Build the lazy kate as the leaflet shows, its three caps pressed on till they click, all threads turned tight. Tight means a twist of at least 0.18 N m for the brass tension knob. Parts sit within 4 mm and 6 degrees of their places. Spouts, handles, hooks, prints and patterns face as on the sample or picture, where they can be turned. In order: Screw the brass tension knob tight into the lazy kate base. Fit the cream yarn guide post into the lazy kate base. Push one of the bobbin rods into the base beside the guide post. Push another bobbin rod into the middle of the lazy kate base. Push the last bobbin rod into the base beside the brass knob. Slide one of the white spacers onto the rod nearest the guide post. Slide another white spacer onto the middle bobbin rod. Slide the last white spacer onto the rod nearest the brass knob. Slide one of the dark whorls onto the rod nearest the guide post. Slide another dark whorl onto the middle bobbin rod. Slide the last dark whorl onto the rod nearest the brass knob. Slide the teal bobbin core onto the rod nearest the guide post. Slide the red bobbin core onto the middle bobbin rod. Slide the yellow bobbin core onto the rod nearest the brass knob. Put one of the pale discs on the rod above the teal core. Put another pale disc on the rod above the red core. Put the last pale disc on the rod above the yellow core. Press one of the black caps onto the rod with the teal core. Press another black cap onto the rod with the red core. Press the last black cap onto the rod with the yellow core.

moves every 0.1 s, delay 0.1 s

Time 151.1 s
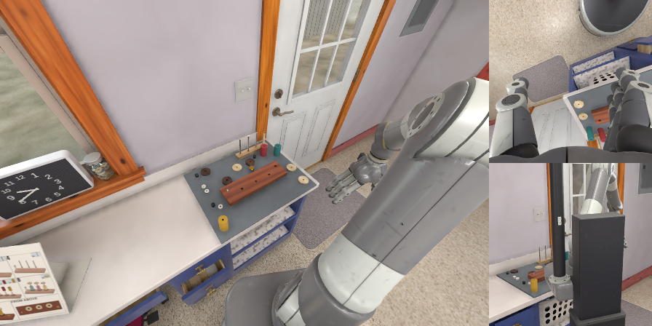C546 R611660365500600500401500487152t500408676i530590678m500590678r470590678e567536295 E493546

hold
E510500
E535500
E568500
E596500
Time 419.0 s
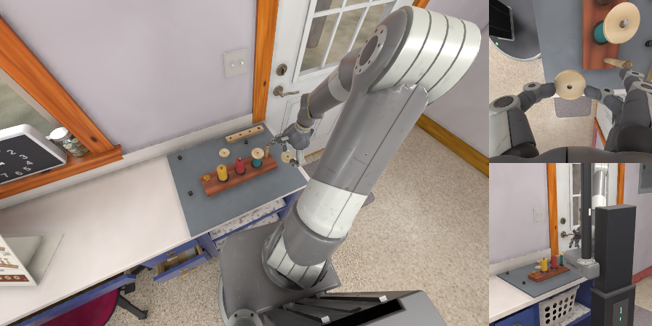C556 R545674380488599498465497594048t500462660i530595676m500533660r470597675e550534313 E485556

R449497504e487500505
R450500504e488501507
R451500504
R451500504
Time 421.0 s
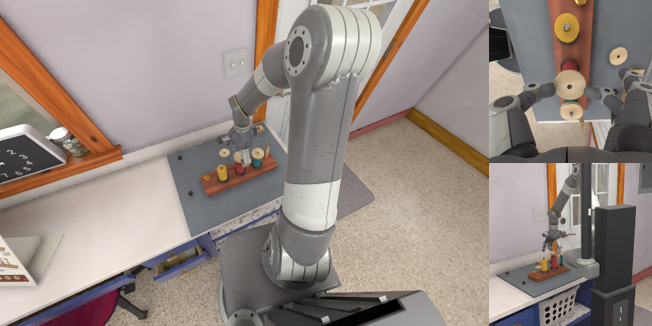C556 R496677380496600499465500594048t500462660i530595676m500533660r470596676e530536321 E485556

R500504500
R500504500
R500504500
hold
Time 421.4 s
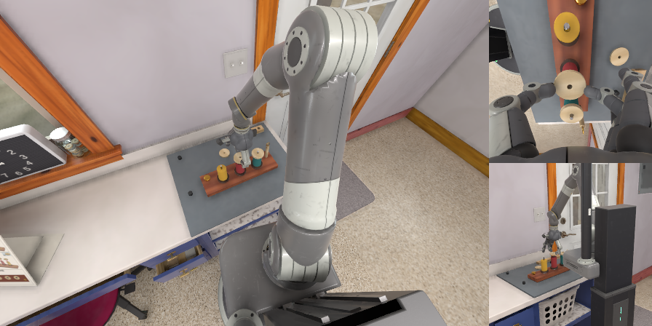C556 R496679380496600499465500594048t500462660i530595676m500533660r470596676e530537322 E485556

hold
hold
R500504500
R500509500
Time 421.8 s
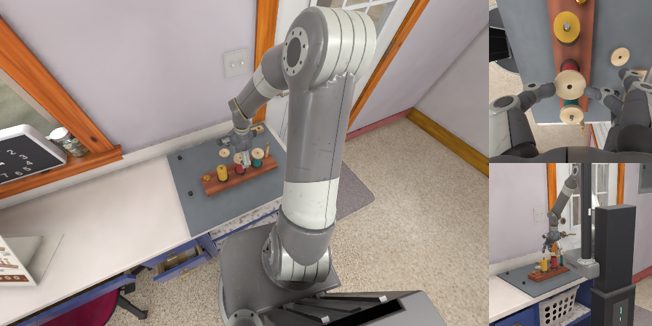C556 R496680380496600499465500594048t500462660i530595676m500533660r470596676e530537323 E485556

R501510499
R501507499t500505498m500492497r500499500
R500504500t500502499m500497499
R500502500t500499501m500501500r500501500
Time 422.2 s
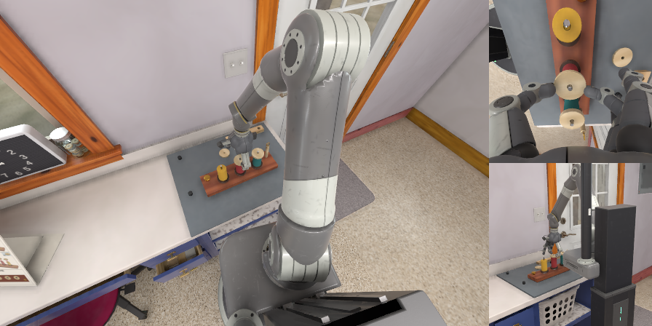C556 R496683380496600499465500594048t500462660i530595676m500534660r470595676e529539325 E485556

Rt500498503m500502502r500501500
Rt500496506m500504504
Rt500496507m500505506
Rm500504506
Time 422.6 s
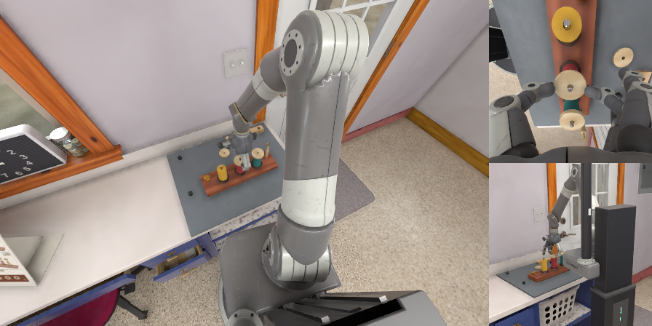C556 R496684380496600499465500594055t500459664i530595676m500537664r470596676e529539325 E485556

Rt500499503m500502503
Rt500501500i500514493m500501503r500514492
Rt500501498i500520489m500501501r500517490
Ri500522487r500517490
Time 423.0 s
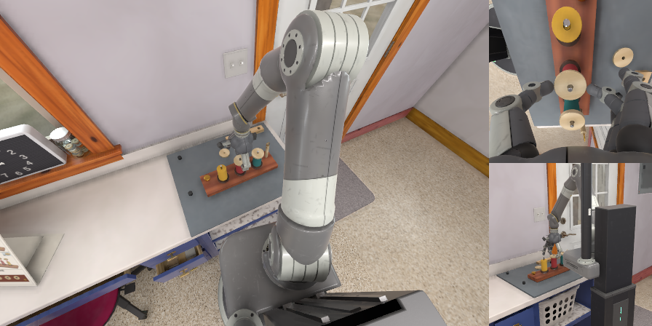C556 R496684380496600499465500594059t500458668i530601673m500540668r470602673e529539325 E485556

Rt500500499i500516489r500516489
Ri500511491r500512490
Ri500507494r500509492
hold
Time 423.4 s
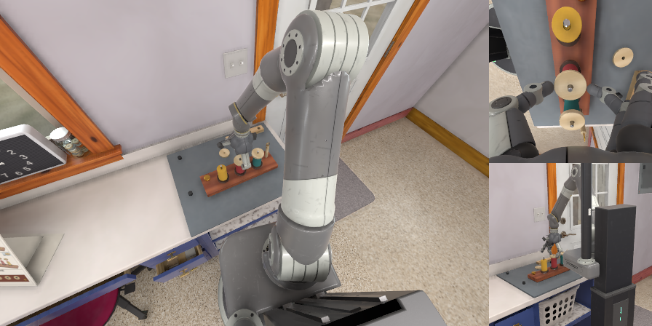C556 R496684380496600499465500594059t500458666i530622659m500541668r470620661e529539325 E485556

R500498500i500503498r500505496
R500491500r500508493
R500480500r500505496
R500467500r500504496
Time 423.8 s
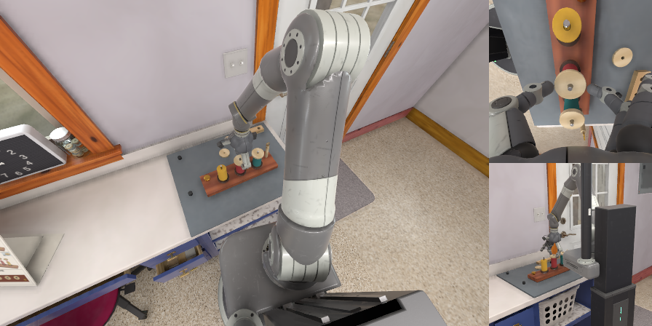C556 R496681380496600499465500594059t500458667i530624657m500541668r470623659e530537322 E485556

R499460503t500502497i500501499m500497496r500501499
R489477516500497499500t500502499i500501499m500497499r500500499
R479501530500495499500t500504499i500499501m500493499r500496503
R474517538500495499500t500501498i500502498m500500499r500501500
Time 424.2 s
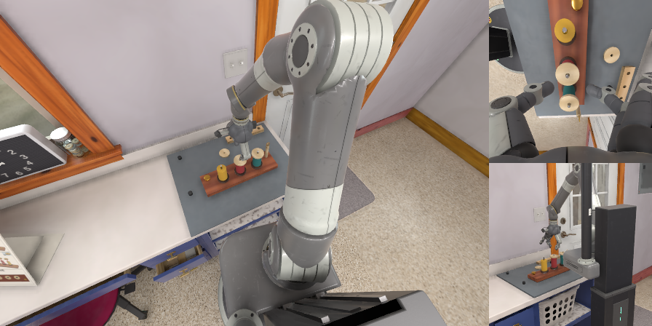C556 R492669385496600500462499593055t500459665i530623659m500538666r470624657e528536322 E485556

R475522538501495499500t500501500i500501499m500497498r500500501
R476524535502495499500t500503500i500498502m500495497r500496504
R477528534502495499500t500499499i500502498m500502500r500501499
R480535529502496500500t500501499i500502498m500499499r500499500
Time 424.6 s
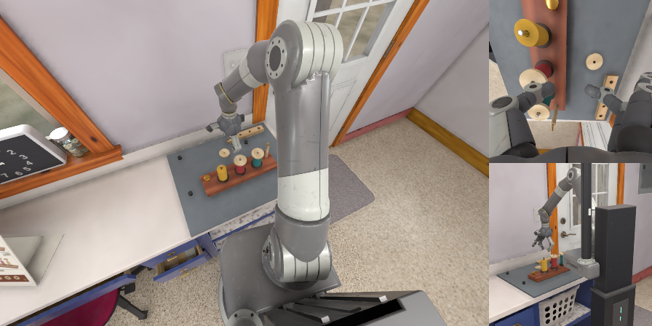C556 R482679401498600500456499590048t500462664i530621661m500533664r470622660e521549338 E485556

R484541523502497500500t500498498i500505496m500504500r500503497
R488544518502497500500e490534527
R490545516502497500500
R491539513t500499500r500501499
